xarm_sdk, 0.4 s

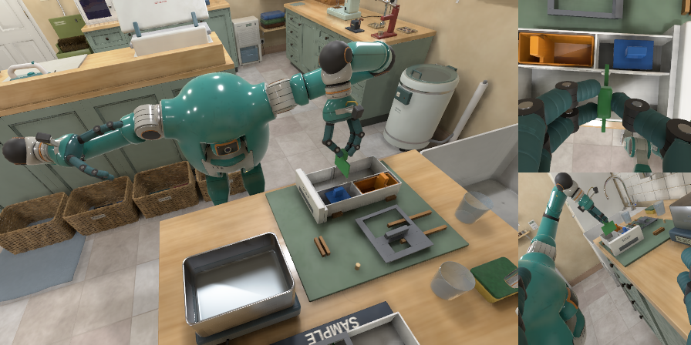R 320 -272 238, 17 98 -7, 89 -19 -41, 126, tips 0 -75 146, 12 74 147, -12 74 147. L 405 328 158, 35 8 -94, 12 -99 -4, 7, tips 0 12 144, 12 -11 145, -12 -11 146. Base. Camera 880 54 598, -72 6 -69, 17 98 -10
right.set_servo_cartesian([319.8, -271.6, 238.0, -99.6, -65.5, -1.2])
right.set_gripper_position(850)
right.move_thumb(0.0, -74.9, 145.6)
right.move_index(11.5, 73.6, 146.7)
right.move_middle(-11.5, 73.6, 146.7)
left.set_servo_cartesian([404.7, 327.7, 158.0, -177.4, -20.6, 5.9])
left.set_gripper_position(44)
left.move_thumb(0.0, 12.3, 144.0)
left.move_index(11.5, -11.5, 145.4)
left.move_middle(-11.5, -11.2, 145.8)
base.move(0.0, 0.0, 0.0)

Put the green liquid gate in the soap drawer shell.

right.set_servo_cartesian([320.1, -271.6, 237.9, -99.7, -65.5, -1.2])
left.set_servo_cartesian([400.7, 330.6, 143.8, -177.3, -20.3, 5.9])
left.set_gripper_position(0)
left.move_thumb(0.0, -2.6, 137.2)
left.move_index(11.5, -0.4, 140.2)
left.move_middle(-11.5, 2.8, 139.8)
base.move(0.0, 0.2, 0.0)
